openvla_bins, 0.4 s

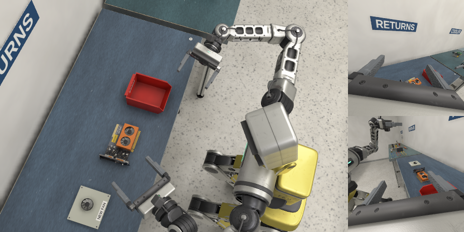R 73 -145 1332, -51 83 -21, -85 -52 3, 110. L -117 161 1009, -67 -63 39, 74 -54 39, 110. Base. Camera 1377, 6 -39 -92

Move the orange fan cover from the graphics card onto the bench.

128 128 128 128 128 128 255 128 128 128 128 128 128 255 139 128 132
